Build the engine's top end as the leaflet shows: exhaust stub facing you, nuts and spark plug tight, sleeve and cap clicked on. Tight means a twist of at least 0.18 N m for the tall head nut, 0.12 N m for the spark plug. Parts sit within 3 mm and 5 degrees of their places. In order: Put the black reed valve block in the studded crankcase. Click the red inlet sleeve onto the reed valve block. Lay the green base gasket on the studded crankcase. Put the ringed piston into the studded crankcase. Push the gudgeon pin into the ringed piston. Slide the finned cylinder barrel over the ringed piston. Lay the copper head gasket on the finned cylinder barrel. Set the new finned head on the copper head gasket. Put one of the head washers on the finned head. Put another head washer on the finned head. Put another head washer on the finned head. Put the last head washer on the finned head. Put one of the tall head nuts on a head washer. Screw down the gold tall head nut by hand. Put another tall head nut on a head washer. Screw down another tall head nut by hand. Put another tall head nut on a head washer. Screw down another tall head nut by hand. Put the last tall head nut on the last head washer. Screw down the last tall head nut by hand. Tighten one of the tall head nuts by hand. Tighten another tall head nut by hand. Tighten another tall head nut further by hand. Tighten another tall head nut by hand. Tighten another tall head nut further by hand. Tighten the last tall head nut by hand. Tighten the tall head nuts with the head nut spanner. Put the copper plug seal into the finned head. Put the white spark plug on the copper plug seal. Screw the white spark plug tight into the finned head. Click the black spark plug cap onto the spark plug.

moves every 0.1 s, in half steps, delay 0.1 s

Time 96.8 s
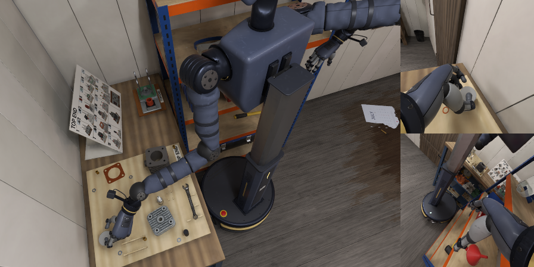C556 R644723495500600500413500451096t515488623i521606624m504606625r487607622l472604602e667623452 L402755307424564489485500599017t517476607i517431608m506456574r490460566l478461560e504720379

hold
hold
Lt501502504i500496506m500500504r500500501
Lt501511513i500485515m499495522r500504511l501502505
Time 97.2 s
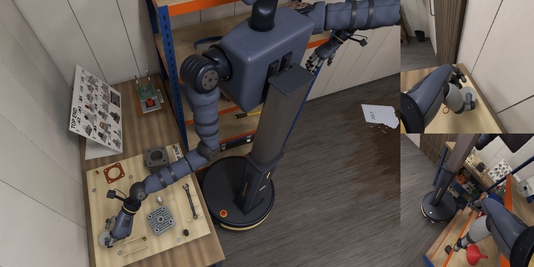C556 R645723495500600500413500451096t515488623i521606624m504606625r487607622l472604602e667623452 L402755307424564488485500599017t517476607i517431608m506456574r490460566l478461560e504720379

Lt501524517i501472516m498472544r499488540l501499527
Lt498530511i504471508m498449543r497460553l497475546
Lt499524503m499446525r498435539l492440536
Lt498513499i503493499m500464506r499452515l492443515
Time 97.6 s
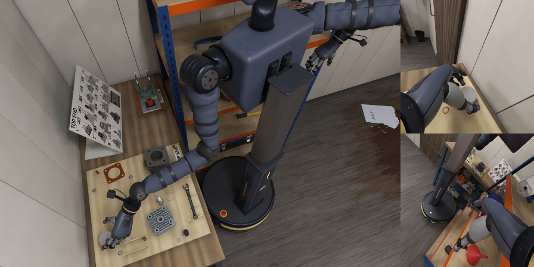C556 R645723495500600500413500451096t515488623i521606624m504606625r487607622l472604602e667623452 L402755307424564488485500599081t517504625i519398625m504418624r488436618l477448601e503720379

Lr500473500l496462495
Lr500489498l500486494
Lt499492501i500504501m500504500r500499498l501502501
Lt500486501i500512501m500512500r500509499l501509504
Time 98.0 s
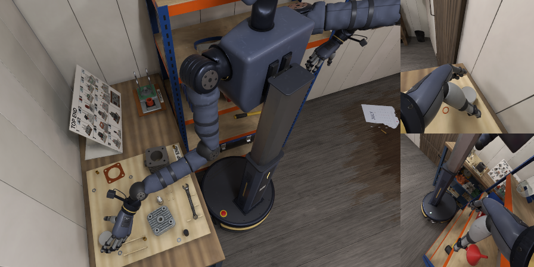C556 R645723495500600500413500451096t515488623i521606624m504606625r487607622l472604602e667623452 L402755307424564488485500599096t515512623i521394624m504394625r487395622l472398604e503720379

Lt500492501i500513501m500512500r500510499l500504502
Lt500495500i500504500m500504500r500504500l500503501
Li500499500r500504500l500502501
Lt500486501i500505501m500502500
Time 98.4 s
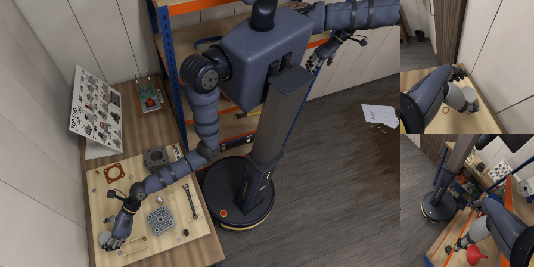C556 R645723495500600500413500451096t515488623i521606624m504606625r487607622l472604602e667623452 L402755307424564488485500599079t515500624i521406626m504405625r487405622l472405607e503720379

Lt500498500i500503500
Lt500487500i500506500m500504500
L500502500t501474497i500513500m500508500
L497518497t500506500i500499500m500501500
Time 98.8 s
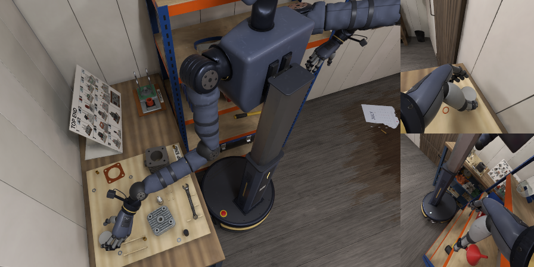C556 R645723495500600500413500451096t515488623i521606624m504606625r487607622l472604602e667623452 L402755307424564488485500599063t515488625i521411626m504409625r487408622l472407608e503720379

L495534495e489500496
L495544495500500498500i500492499e485500499
L497548497
L498542498t500502499
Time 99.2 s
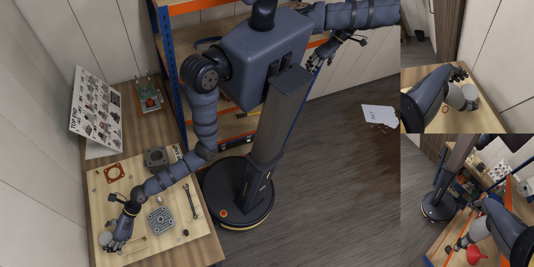C556 R645723495500600500413500451096t515488623i521606624m504606625r487607622l472604602e667623452 L402762306424565489485500599073t515497625i521409626m504409625r487408622l472407608e501720379

L498532500
L500518502
hold
hold
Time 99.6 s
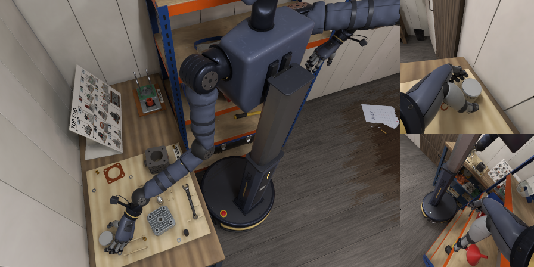C556 R645723495500600500413500451096t515488623i521606624m504606625r487607622l472604602e667623452 L401768306424564489485500599074t515498624i521409625m504409625r487408622l472407608e498720381

hold
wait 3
Lt500490500i500509500m500508500r500508500l500508501
Lt500487500i500513500m500512500r500512500l500512501
Lt500488500i500512500m500512500r500512500l500506500
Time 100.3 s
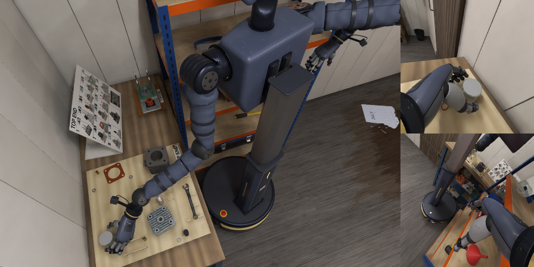C556 R645723495500600500413500451096t515488623i521606624m504606625r487607622l472604602e667623452 L401768306425565488485500599070t515496624i521411625m504411625r487410622l472410609e498720381

Li500503500m500502500r500506500l500504500
Lt501486498i500506499m500500499
Lt502475496i500512499m500503499
Lt502474495i500514498m500505499
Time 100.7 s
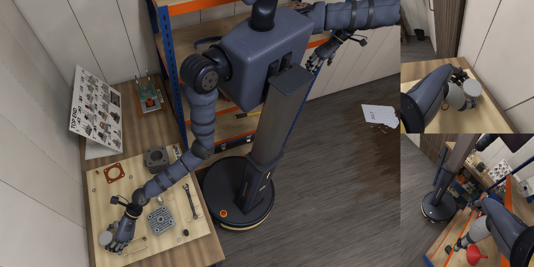C556 R645723495500600500413500451096t515488623i521606624m504606625r487607622l472604602e667623452 L401768306425565488485500599052t515486624i521418625m504419625r488421622l472419609e498720381

Lt502473494i499520497m500509498r500503500l500503500
Li499521497m500510498r500505500l500505500
hold
hold
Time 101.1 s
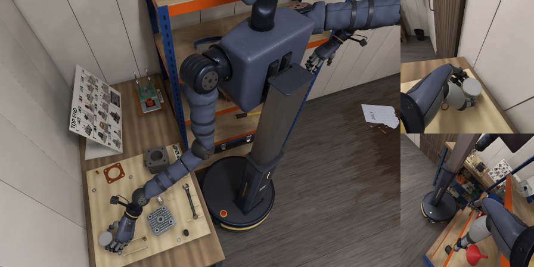C556 R645723495500600500413500451096t515488623i521606624m504606625r487607622l472604602e667623452 L401768306425565488485500599049t515483624i521418625m503420625r488424622l472422609e498720381

L498496500t502476495i500519498m501508499
L498492500t502478496i500516498m501507499
L500486500t502481496i500514498m501506499
L500478502500502500500t502484497i499512498m500505499
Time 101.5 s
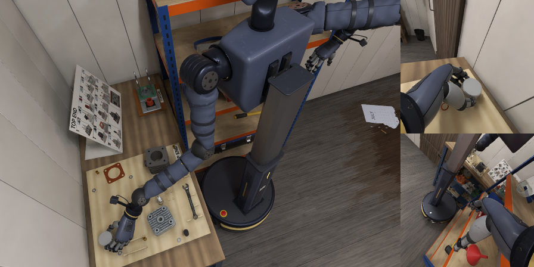C556 R645723495500600500413500451096t515488623i521606624m504606625r487607622l472604602e667623452 L401767306425565488485500599049t514483624i521418626m504420625r488426622l472424609e498720381

L502464510500508500500t502487498i499511499
L502452526500514502500m500504499
L504456558500522502500t503485498i500513499
L507466589500528500500t503483497m501505499e567488490
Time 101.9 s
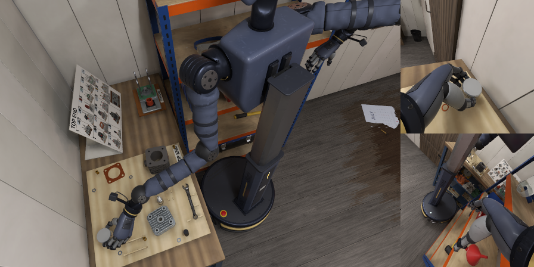C556 R644723495500600500413500451096t515488623i521606624m504606625r487607622l472604602e667623452 L401760308424564493490500600050t514484624i521419626m504421625r488426622l472424609e504719378

L507474601500530500500t502482497i500514498e571480477
L507478601500530500500t502482497e565470460
L507480601500528500500e558464447
L507480601500530502500i499513498e547460441
